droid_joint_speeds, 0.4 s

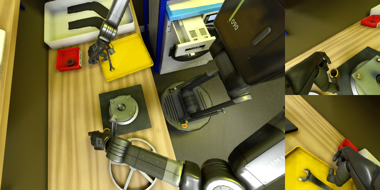R joints 79 39 -119 71 44 -22 67, 602 -272 27, 8 1 -100, 99 13 8, 13, tips 17 27 106, 17 66 107, 6 43 74, -10 40 66, -22 39 59. L joints 58 31 -70 66 63 -38 28, 617 142 63, -3 -30 -95, -98 18 -3, 30, tips 16 -16 107, 16 -79 108, 6 -43 74, -10 -40 66, -21 -39 59. Torso joints 374. Base. Camera 412 222 710, -2 -31 -95, -97 23 -6

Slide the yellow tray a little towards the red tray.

[-0.12, -0.06, 0.05, -0.14, -0.07, 0.06, 0.03, 0.87, 0.000, 0.000, 0.000, 0.000, 0.000, 0.000, 0.000, 0.000, 0.000, 0.000, 0.000, 0.000, 0.000, 0.000, 0.000, 0.00, 0.00, 0.00, 0.00, 0.00, 0.00, 0.00, 0.68, 0.000, 0.000, 0.000, 0.000, 0.000, 0.000, 0.000, 0.000, 0.000, 0.000, 0.000, 0.000, 0.000, 0.000, 0.000, 0.000, 0.000, 0.000, 0.000]
